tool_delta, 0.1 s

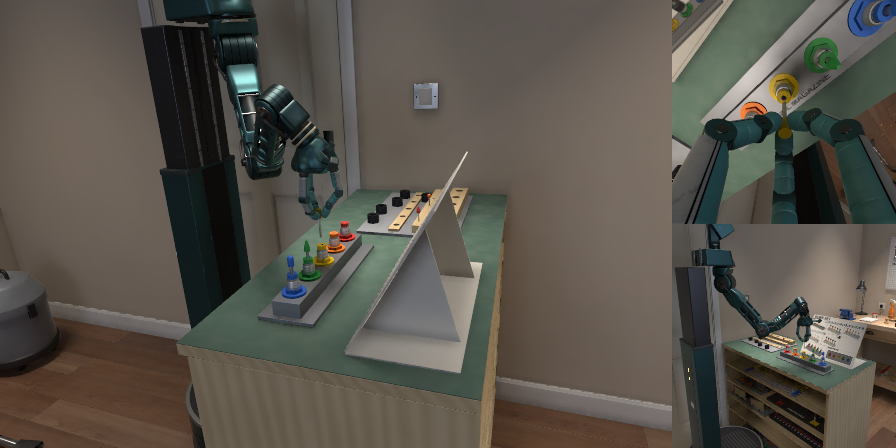R -57 309 966, 0 100 0, -100 0 6, 6, tips 0 -11 152, 11 6 152, -10 5 152. Base. Camera 1332, -2 33 94, 100 7 0

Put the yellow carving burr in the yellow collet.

R499500507499500500494t500510494i486491491m515491490 B500500500
